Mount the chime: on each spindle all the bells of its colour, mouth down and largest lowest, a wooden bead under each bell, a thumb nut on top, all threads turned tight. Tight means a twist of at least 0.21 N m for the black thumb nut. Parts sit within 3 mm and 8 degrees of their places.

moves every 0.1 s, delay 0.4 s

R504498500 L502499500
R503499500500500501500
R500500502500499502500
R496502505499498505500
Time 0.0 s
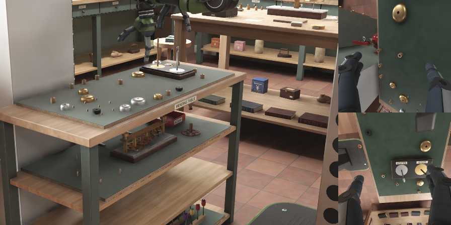C518 R506577782500600500417500556126t500425646i512574647m488574647e571488778 L466598763461588527573548450126t500575645i512426647m488426647e547539707

R490504509499496509500
R485506513499494513500e508525506
R480506517499492517500e512533507
R478506520499490520500e516541508
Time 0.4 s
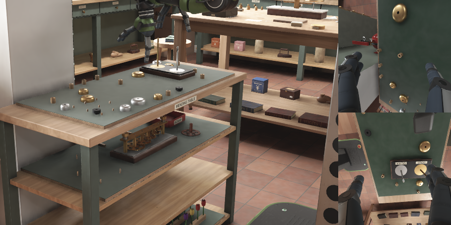C518 R505578783498600500417499556126t500425646i512574647m488574647e572490779 L466598763461588527573548450126t500575645i512426647m488426647e547539707

R478504522500488522500
R481501523501487523500
R484497524502486524500
R488494523503486524500
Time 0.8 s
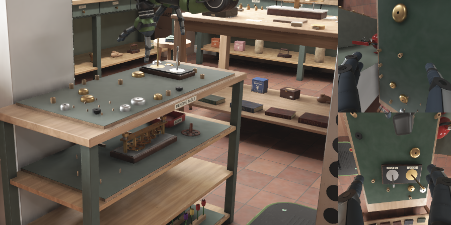C518 R498580788482598497414486549126t500425646i512574647m488574647e575500781 L466598763461588527573548450126t500575645i512426647m488426647e547539707

R493491521505486523500
R497489519505487521500
R501488515506488518500
R504488513505490515500
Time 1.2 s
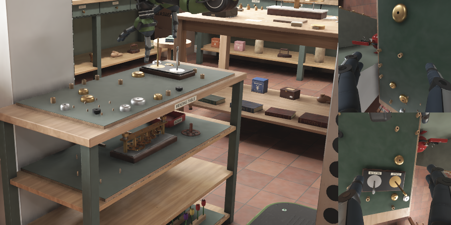C518 R490580795459591493414463536126t500425646i512574647m488574647e582515783 L466598763461588527573548450126t500575645i512426647m488426647e547539707

R505490509505492512500
R504493506503495508500
R503495504502497505500
hold
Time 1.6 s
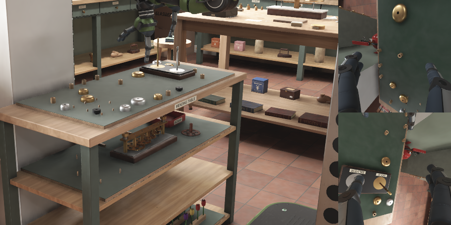C518 R489577801441580490420444521126t500425646i512574647m488574647e591527784 L466598763461588527573548450126t500575645i512426647m488426647e547539707

hold
hold
hold
hold
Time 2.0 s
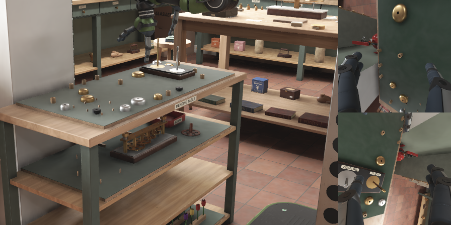C518 R489575802436576489423438516126t500425646i512574647m488574647e594531785 L466598763461588527573548450126t500575645i512426647m488426647e547539707

R502499499
R503498499
hold
hold
R502499499
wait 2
R505498504502496503500t500505500i500495500m500495500 L504498498501500502500
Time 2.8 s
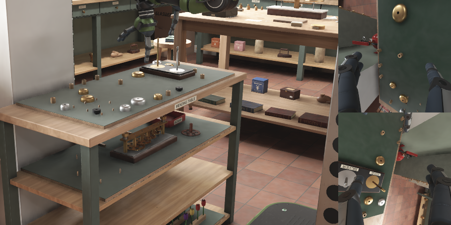C518 R490575802436576489424438516126t500425646i512574647m488574647e594531784 L466598763461588527573548450126t500575645i512426647m488426647e547539707

R508496510504491506500t500512500i500488500m500488500 L509497495503500504500
R515494519508483510500i500489500m500489500 L519496489505500507500
R522491525511476513500t500511499i500490499m500490499 L529494484507501510500
R531492529514472514500t500511500i500489500m500489500 L540493477508501511500
R536492530516471513500t500511500i500489500m500489500 L549492471508501511500
R540495529518470511500t500512500i500488500m500488500 L557493464507501509500
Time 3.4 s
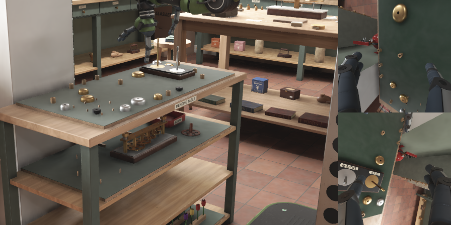C518 R491574804434574487425434510115t500433646i512565647m488565647e597534785 L467598762459586528571550451126t500575645i512426647m488426647e551543705

R543497528519470509500t500511500i500489500m500489500 L564494459506501508500
R547500527520470506500t500511500i500489500m500489500 L569496454504501506500
R550501527521471504500t500512500i500488500m500488500 L571497452503501504500
R554503526522471502500t500512500i500488500m500488500 L572499450
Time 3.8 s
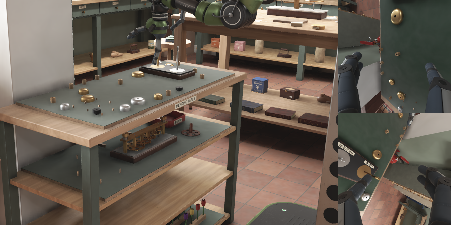C518 R500572813428566476438425478089t500447646i512552647m488552647e607542788 L480596755449578536564562455126t500575645i512426647m488426647e570556692

R557505526522471500500t500512500i500488500m500488500 L572500450
R560507527523472497500t500512500i500488500m500488500 L572502449499501499500
R563508527523472495500t500505500i500496500m500496500 L571504449498501497500
R565509528523473493500t500509497i500493498m500493498 L570506448496501495500
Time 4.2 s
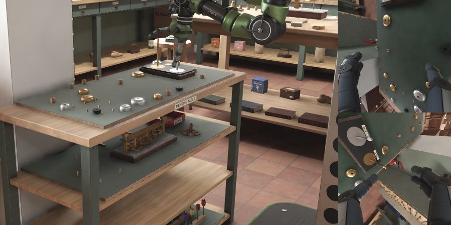C518 R514571823433567467457429444061t500461646i512539647m488539647e617548789 L502595741444573540559568458126t500575645i512426647m488426647e594563676

R567510527523473490500t500504500i500496500m500496500 L570507448495501494500
R569510528523474488500t500508498i500494499m500494499 L570507448494501493500
R572509528523474486500t500517494i500486496m500486496 L569508447493501491500
R574507528523475484500t500502500i500498500m500498500 L568508447493501490500
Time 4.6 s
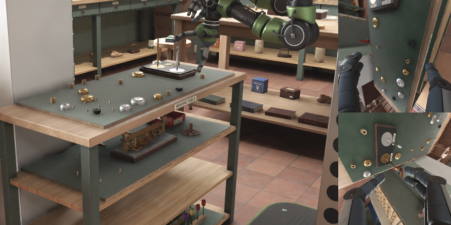C518 R534574832445576466479448417039t500472646i512528647m488528647e627553789 L526595725446574540560567456126t500575645i512426647m488426647e616561659

R576506528522475482500t500509497i500492498m500492498 L568508447492501489500
R578504528522476480500t500491504i500505503m500505503 L568507447491501489500
R576502527520477479500i500504502m500504502 L566506448490500489500
R566500522517481481500 L556504456491500490500
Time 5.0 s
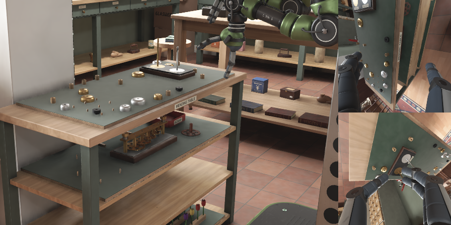C518 R556578843464590474501473404015t500485642i512517644m488517644e637557786 L549598709453581535565559452126t500575645i512426647m488426647e635553645

R550499516513486484500 L542503466493500492500
R531499509508492490500 L525502479
Ri500501500m500501500 L512501489498500497500
hold
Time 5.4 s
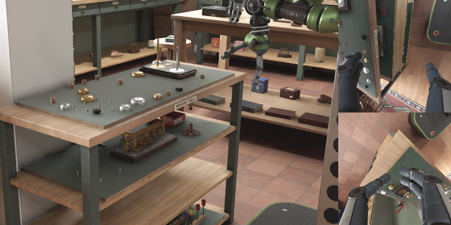C518 R581579853489599491523494403024t500479645i512520647m488520647e645560782 L572601693463589527571546446126t500575645i512426647m488426647e649540633

hold
hold
hold
R501499499
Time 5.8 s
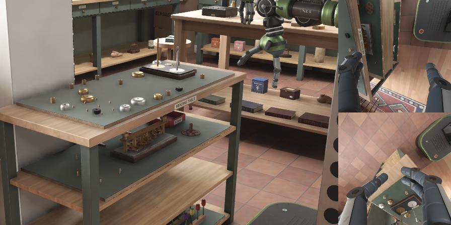C518 R592579857500600500532500405027t500477646i512522647m488522647e647561780 L581601686469592523573539444126t500575645i512426647m488426647e653535630

hold
B503506500
B507516501
B513528501
B517539501
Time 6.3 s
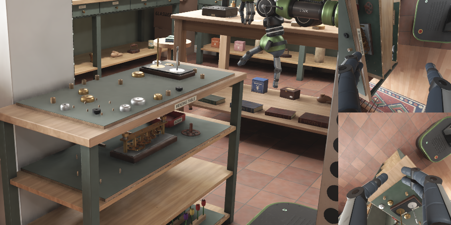C518 R592579857500600500532500405027t500477646i512522647m488522647e647561780 L581601686469592523573539444126t500575645i512426647m488426647e653535631

B521548501
B524554502
B526557502
B526558502
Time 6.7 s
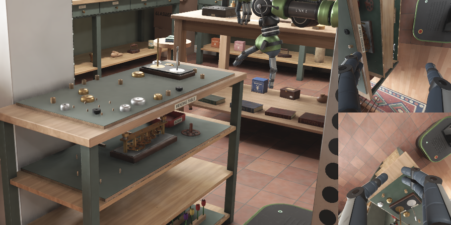C518 R582579851499600500532500405027t500477646i512522647m488522647e637561774 L572601680469592523573539444126t500575645i512426647m488426647e644535625

B526557502
B524553502
B521547502
B518539501
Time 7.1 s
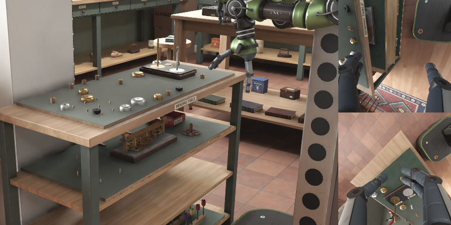C518 R557579836500600500533500406027t500477646i512522647m488522647e614561760 L548602665469592523574539445126t500575645i512426647m488426647e621535610

B514530501
B509519501
B503508500
hold
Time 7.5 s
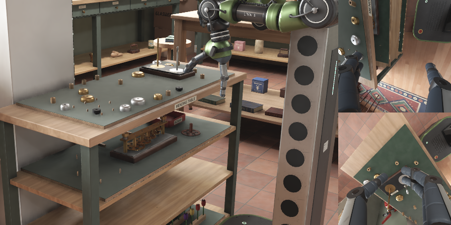C518 R537579823500600501534500406027t500477646i512522647m488522647e594561748 L528602652469592523574538445126t500575645i512426647m488426647e602535598

hold
hold
hold
hold
